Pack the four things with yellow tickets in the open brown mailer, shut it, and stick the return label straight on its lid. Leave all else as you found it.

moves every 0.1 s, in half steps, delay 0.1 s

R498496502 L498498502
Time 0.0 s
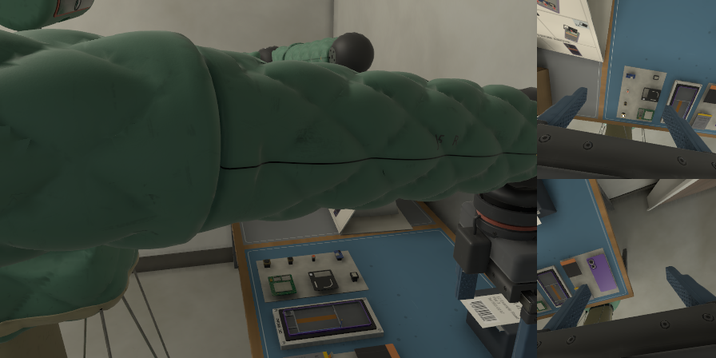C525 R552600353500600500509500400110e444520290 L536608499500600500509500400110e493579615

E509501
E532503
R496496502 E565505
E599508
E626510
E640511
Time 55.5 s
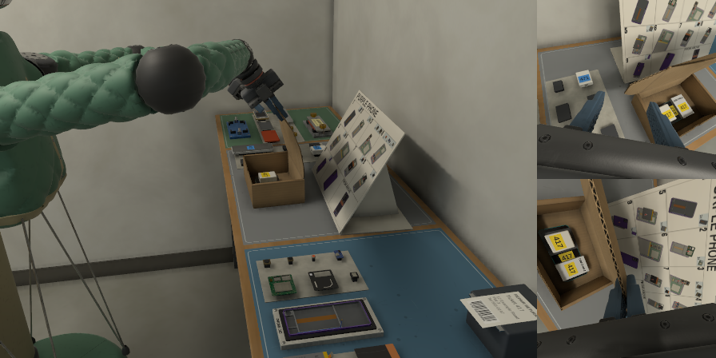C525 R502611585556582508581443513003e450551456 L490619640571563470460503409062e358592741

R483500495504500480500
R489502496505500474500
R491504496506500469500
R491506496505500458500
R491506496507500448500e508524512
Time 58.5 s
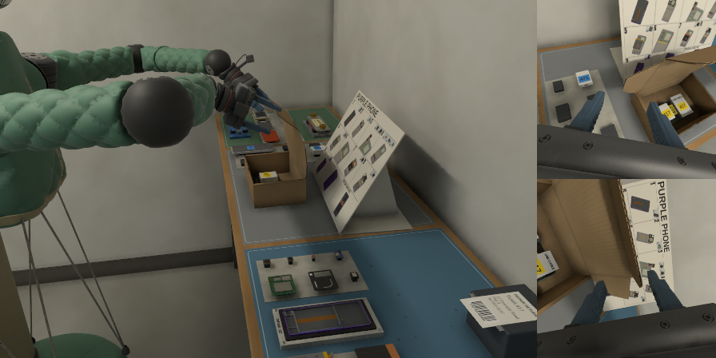C525 R496608571587547514547412506060e447561441 L490619640571563470459503409062e358591741

R495504438533514520500e472536432
R504516454548518529500e473556436
R509526461557520535500e471566438
R513528462562522538500
R513526462564524538500 L499498496
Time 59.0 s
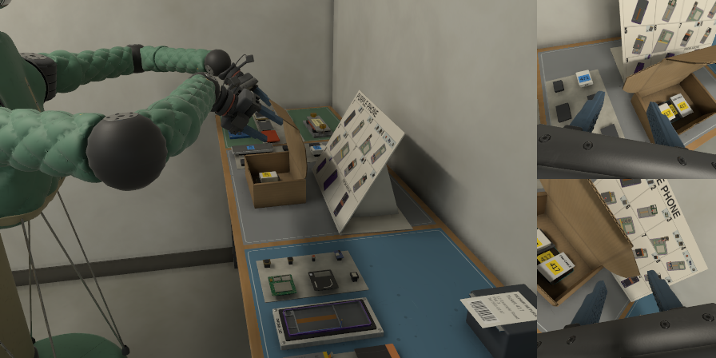C525 R496612558577560522563430468060e438570422 L490619640571563470460503409062e358591741

R515524464565524536500 L506502489
R519526471563522536503e465568455 L516510478
R537534488557520533500e480564478 L528518470
R550538507550518529504e494558497 L532524467
R548538517537514521500 L528524470
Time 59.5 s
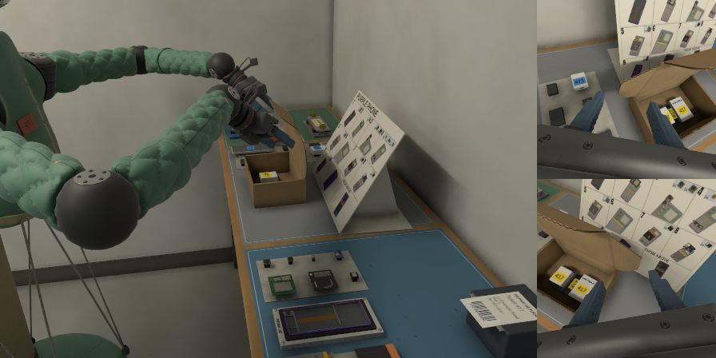C525 R503620552564565542567480429064e429587409 L494621636571563470460503409062e362593740

R536524515522508512500 L520514477
R515508509 L508502489
R502498500504500501500
L494494497
hold
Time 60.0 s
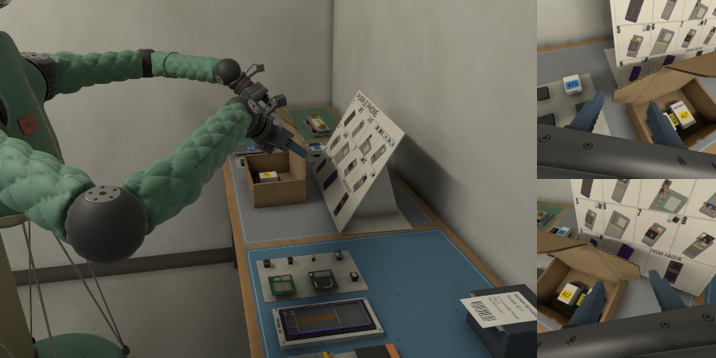C525 R510625554560563548565497424064e430594410 L498625632571563470460503409062e368595737

hold
hold
R500500500 L500498498
R500500500 L500498498
hold
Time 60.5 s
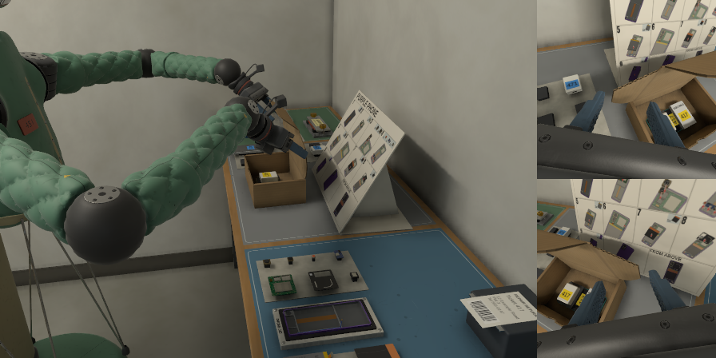C525 R510625555560563548565497424064e430595410 L499625632571563470460503409062e369595737

hold
hold
R510508510500500498500 L512510490500498498500
R522522524 L526522480
R531532534501498496500 L533532475501498496500
R527526533 L527528476501498496500
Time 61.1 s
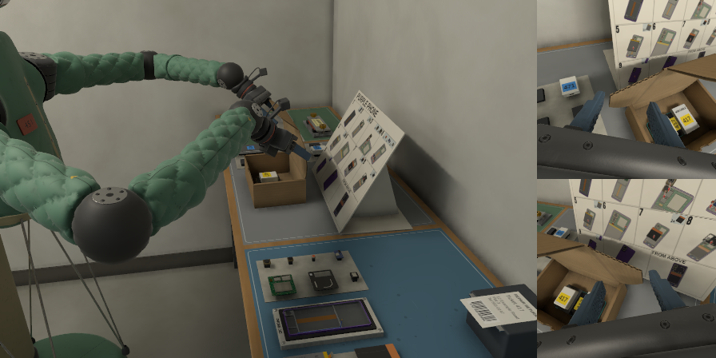C525 R513628558561563549565496424064e432596413 L502628630572563471460503408062e372597735

R504516523500498498500 L504516478
R481504513 L485502479
R471500503500500498500 L472498485
R469500503e500506500 L471498483500498500500
R473500503506504503500 L477500484493494503500
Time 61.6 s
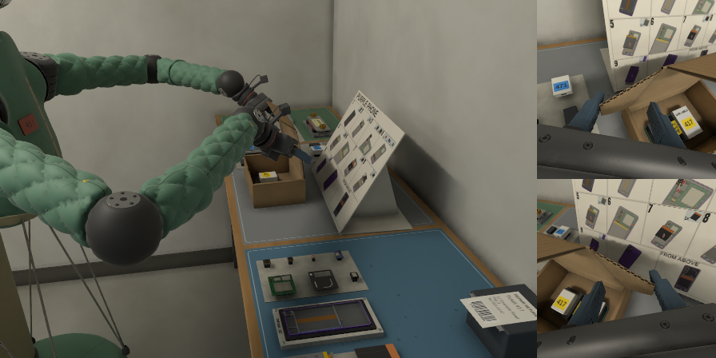C525 R512632562561562549565495425065e434600417 L502632626574562472462504408063e374600733

R477498506511510508500 L481500480485490505500
R476496512521520518500 L483496479472480509500
R474492518532530526500 L482492474461470513500
R474490522539536531500 L483488471454464516500
R476486522541540532500e506548525 L485486469452460518500
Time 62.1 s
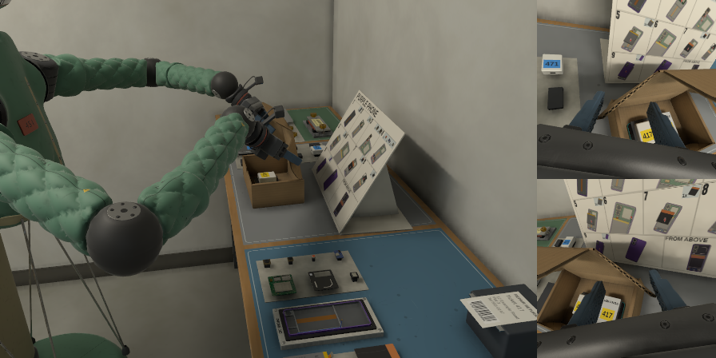C525 R507632565561562549551517415065e433605418 L497632622574561472479481404063e374604733

R484486520543538532500e502548523 L493486472450462517500
R491486519547536531500e496554520 L496486475447466515500
R495488519547532531500 L500486476447470513500
R493490525546526527500 L503490472449474511500
R494492533539516519500 L506492465458484507500
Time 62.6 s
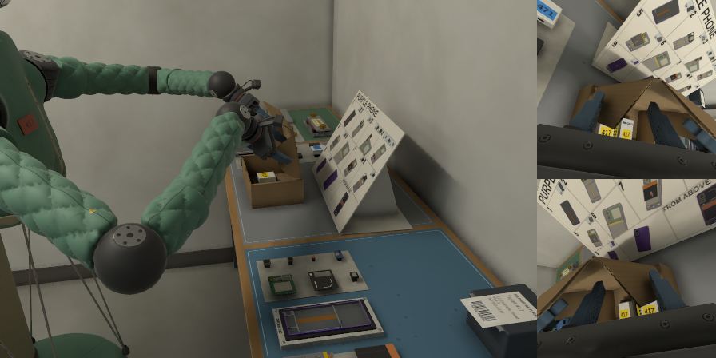C525 R504629570560559554513559420064e433617422 L496629616574559468512440421063e375611730

R494496535529508509500 L507494463471494501500
R496496524516502503500 L505496472484498497500
R497496506 L500496490
R496494477 L489496518
R492492452502500502500e482486462 L480490543500502502500
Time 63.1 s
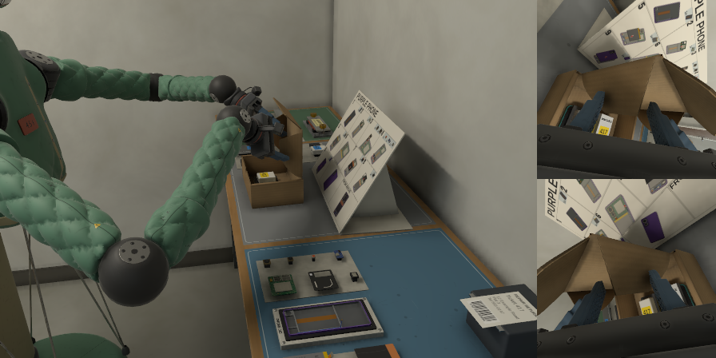C525 R503629575559554560505572431064e432626426 L497629611576553461517427434062e377617728

R489480425502498513500e474466441 L468480565494502511500
R488466410503498527500e471456434 L460466576488502524500
R490458419507496542500e477478457 L465460571481504539500
R496458434511496555497e491490482 L475458559475506550500e484476511
R512472457511494565500 L499470540469506558500e520504491
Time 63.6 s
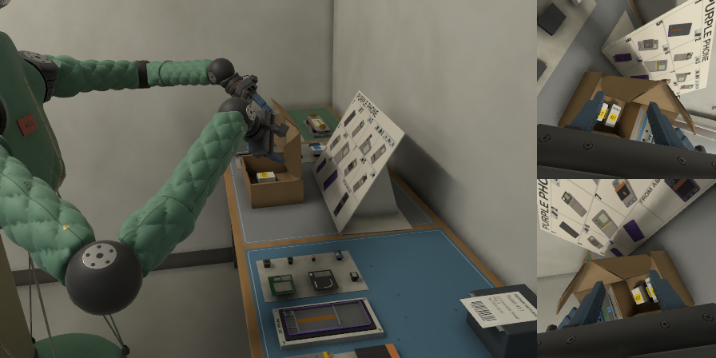C525 R501622557546563563490574433064e425619412 L490622628563563454531426441062e363606737

R530486471512494571500 L519484532466506563500
R539494485512492571500 L532494524466506563500
R541496487512492569500 L535496520469508561497
R530494491510494559500 L528494515472506552500
R522494492508496544500 L519492509479504539500
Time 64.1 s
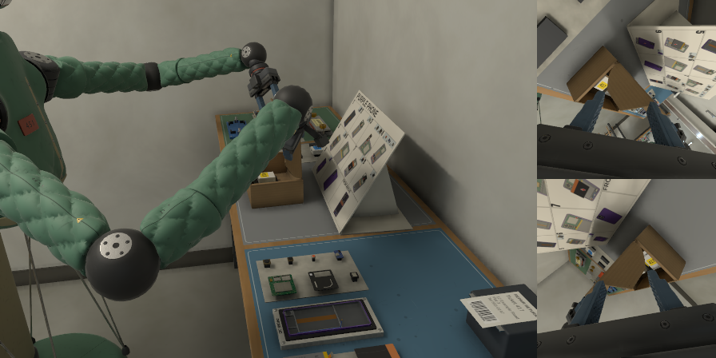C525 R510620551499570571450562439061e430618418 L496620636523570432566438458060e372608733

R509492494504498523500 L507492505488502522500
R501494496503500509500
L496494497
hold
hold
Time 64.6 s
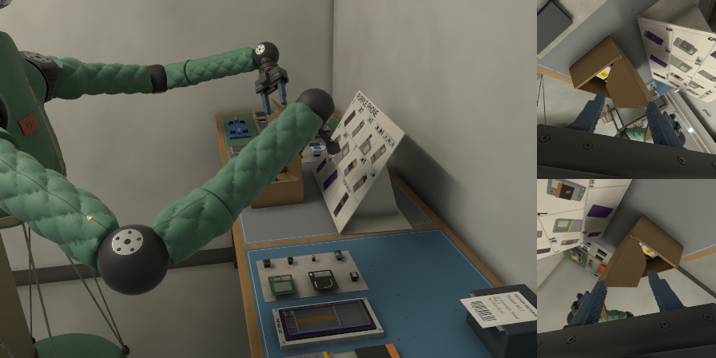C525 R512619550488567573442555440061e433619423 L498619637512567426574444462059e378610729

hold
hold
hold
hold
hold
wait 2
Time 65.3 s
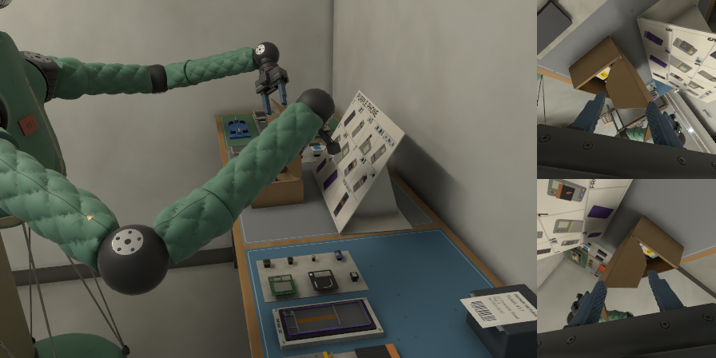C525 R512619551488567573442555440061e433619424 L498619637512567427574444462059e378610729

R496496497 L496496497
hold
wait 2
R494496509501494494540 L499494484501506494540
R490496525502488488540 L497494469502512488540
R488496534503484484540 L497494461503514484540
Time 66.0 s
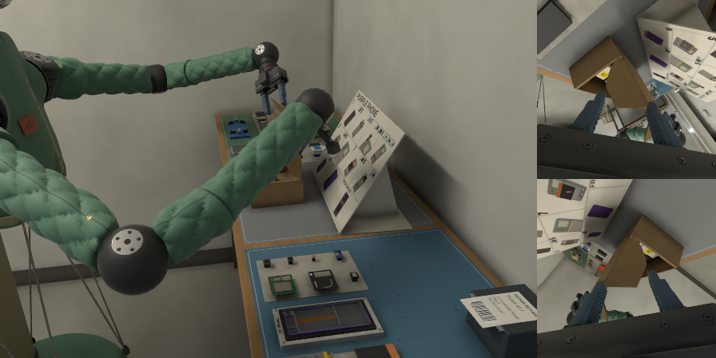C525 R512619551488567573444556439063e433619424 L498619637512567426573443461059e379610729

R488494534503484482522 L496494463503514482540
R486494534503484482500 L497494461503516482528
R484494532503484482500 L497494461503516484500
R484494534503484482500 L497494459503514484500
R486494532503486484500 L497492461503512484500
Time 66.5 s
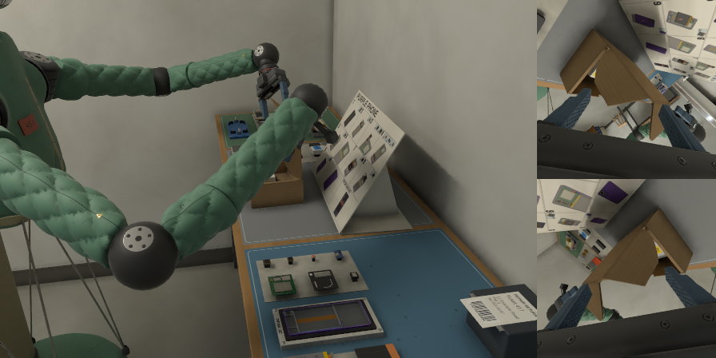C525 R509619560488567573462565434107e436620429 L498619627512567426558435450102e383612726

R486494530502490490500e513500527 L496492463502510488500
R487492526501496494500 L496492467501506494500
R488492524 L497494469500502498500
R490494525 L499496469
R493498527 L503498470
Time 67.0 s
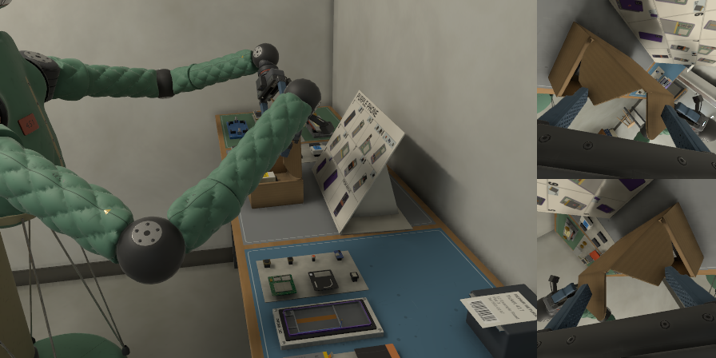C525 R506618568488567573473568432108e438620433 L497618618512567427548431446108e387613723

R495502526 L503502470e526506480
R494504523 L503506472e524504482
R492506523500498498500 L501508474500500498500
R489512516501496496500 L494512479501502496500
R484518509501494494500 L487516483501506492500
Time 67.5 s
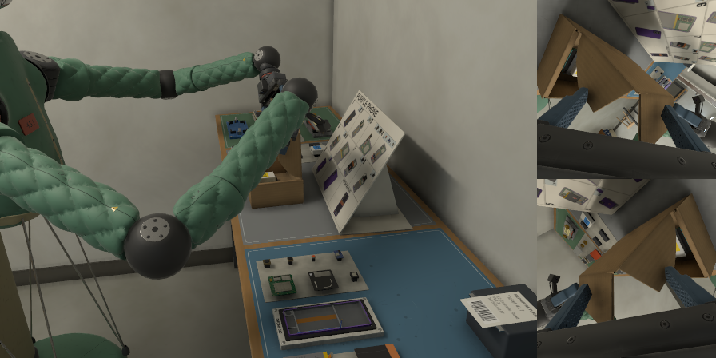C525 R505619575488567573473568432108e440621438 L499619612512567427548431445108e390614721

R471518501502490488500 L474516485502512486500
R462518497503484482500 L464516485503518482500
R456522494504480478500 L458520486504520478500
R458524495504480478500 L459522489504520478500
R460526495504480478500 L463524491504518480500
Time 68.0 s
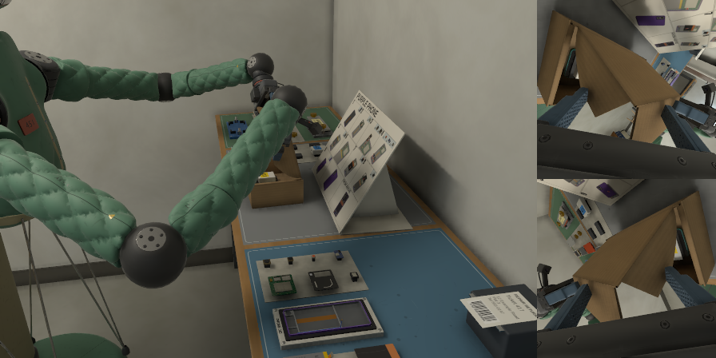C525 R498624576488567573489572432108e437625436 L492624608512567427532427439108e387617722

R469522494503484482500 L471520493503516482500
R482514497502490490500 L485512495
L492502497501504496500
L498498498
R498500498498500500500
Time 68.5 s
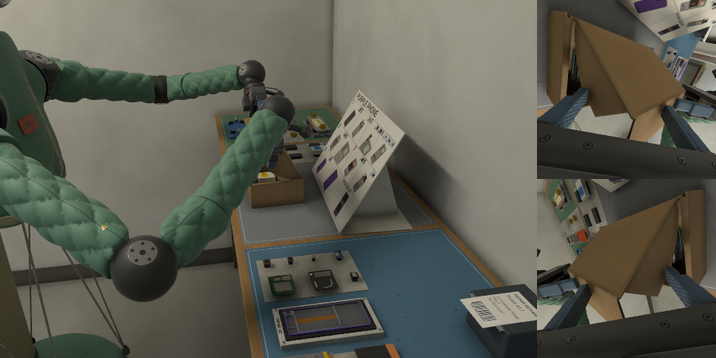C525 R491629575488567573506574433108e434629433 L486629607512567427516426435108e382619724

hold
hold
hold
R489512494497498495500 L486510498503502496500
R477524490493494493500 L476522500509506496500
R470534485483494493500e501490492 L465532502517506497500
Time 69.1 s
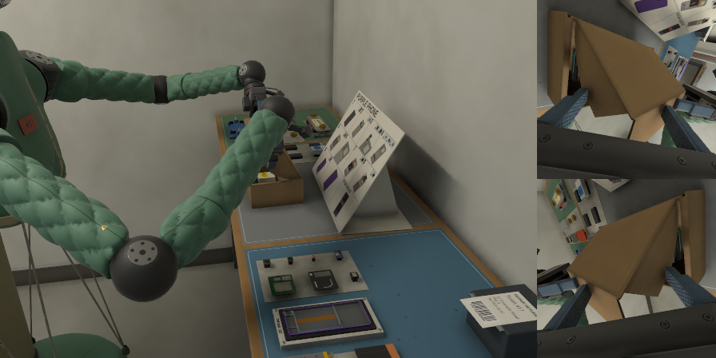C525 R491629575488567573508574433109e434629432 L485629607513567427515426434108e382619724

R469536482473498493500 L463534502526504501500
R469536482469500492500 L463534502530502503500
R467538482467500494500 L465536502532500506500
R470542485470500497500 L467540502530500505500
R474546487474500497500 L470544499526500505500
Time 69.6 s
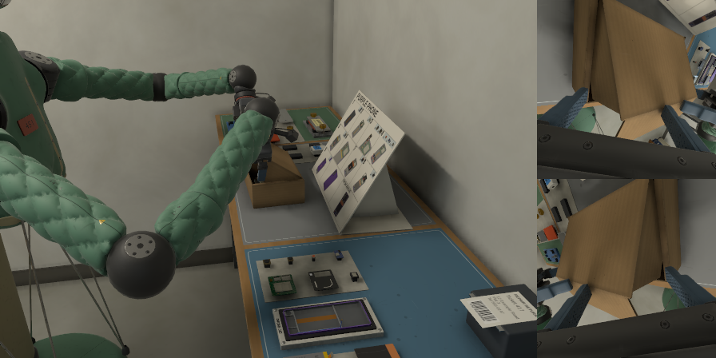C525 R483639571491582557514558420108e435625430 L477639608510581443513442420107e382617725

R479544490482500497500 L478542498518500503500
R485532493488500498500 L486530498512500502500e509502494
R497502495 L496498501
R509466497496500499500 L506464501
R518436499 L516436503
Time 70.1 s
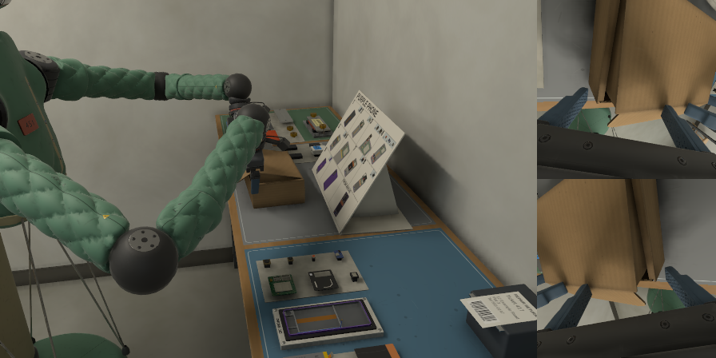C525 R479648570492589545515546412108e435623430 L472647609507589455515454412107e383615725

R524420500 L522420504
R527410499e526456523 L527410507
R519408497502500502460e523456518 L533412506500502500500
R480424486504494509460 L555440502496510497500
R437444477507490518460 L578474496492520497500
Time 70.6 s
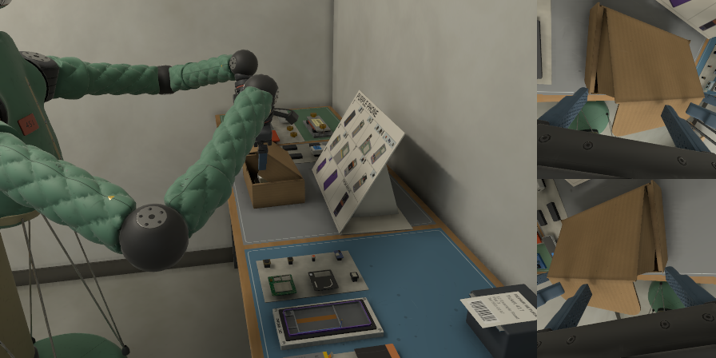C525 R485628570492589544515545412107e441613434 L479628610507589455514454412107e389609723

R407462475508486526460 L595500489489526494500
R398474492509484528460 L599514483489530494500
R415496532508486526460 L585532470487532494500
R437514568507488519460 L571548456487534494500
R460526588503492515461 L550562448487532494500
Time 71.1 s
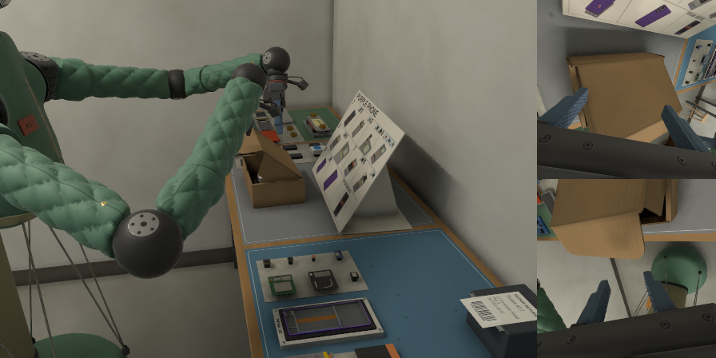C525 R465619568471583548515554417038e439616431 L501628607499584446493446416107e403613710

R471524584502494511500e525526574 L532562445489530494500e544538437
R480518564503496507500e518518558 L516546454491522494500
R484512544 L508530465495514495500
R490504521 L501514482498506498500
hold
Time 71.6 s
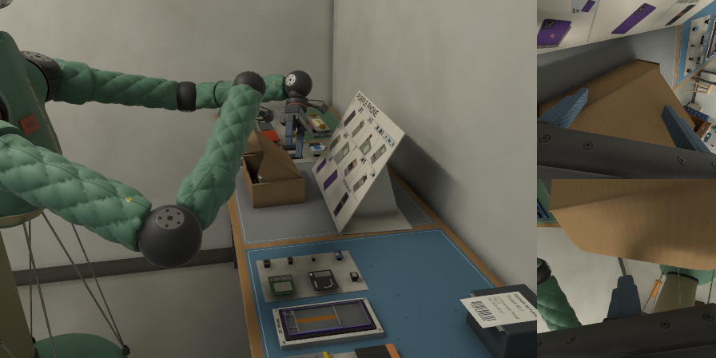C525 R459626587461578548514557419000e444621446 L510642596489579440472440426107e412620698

hold
hold
hold
hold
R510504500 L496512497
R520512502500498500500 L494526497
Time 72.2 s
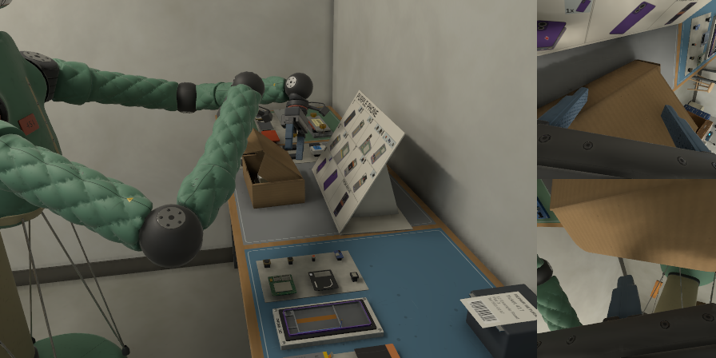C525 R458626588461578548514557419000e444621447 L510643595489579440471440426107e412621697

R522516502 L490530498500498500500
R520516502 L488522498
R514530502 L488514498
R510548502 L492508497
R513556498500502498500 L496506497
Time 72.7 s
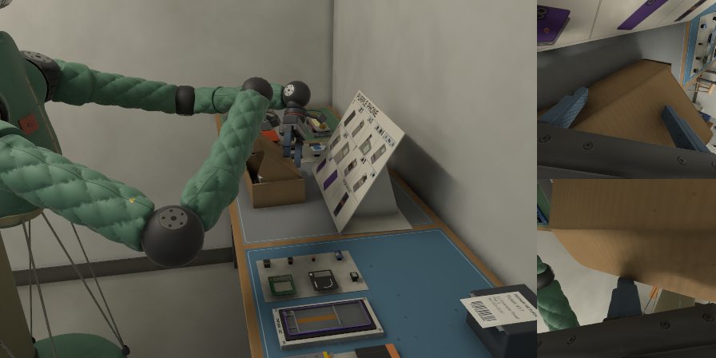C525 R464631589460578548515557419000e444623449 L508650595489579440472439426107e410624698

R521550498501504492500 L499508496
R533532498503512482500 L498508498
R543514500505520472500 L498508498
R542502501506522468500 L496506497
R535500500508522469500 L496508497
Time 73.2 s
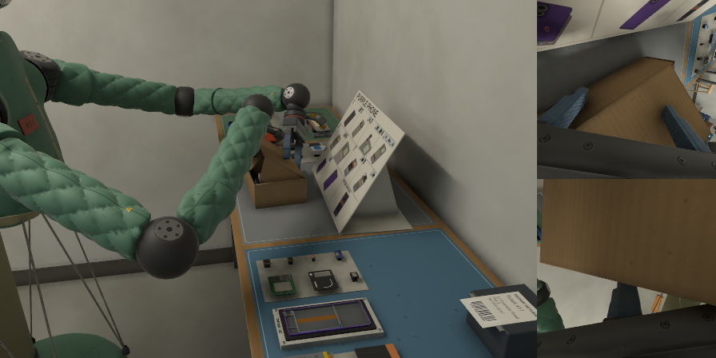C525 R470642589473581552515557419000e441628446 L508651595490579439472439426108e410625698

R529498499508522467500 L496510497
R521498498506522467500e492498476 L496510497
R513502498505520470500 L496512497
R503508496504518476500 L496514497
R496512497504514480500 L496514497
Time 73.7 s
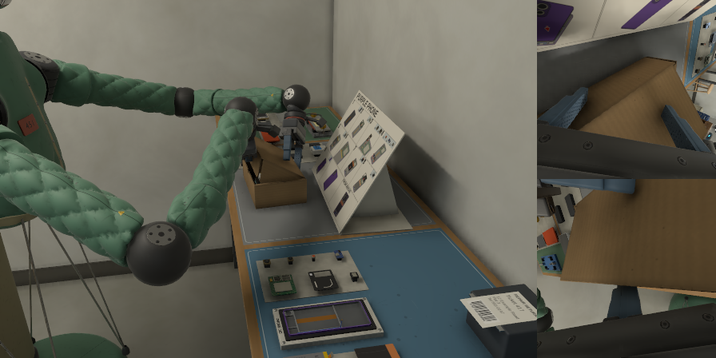C525 R476643590505581558515557419000e439627440 L508652595490579439472439426108e409626698

R492514497503512482500 L496516497
R490516498503510484500 L497516495
R492514499502510488500 L497514495
R494506499503506492500 L496510497
L496508497
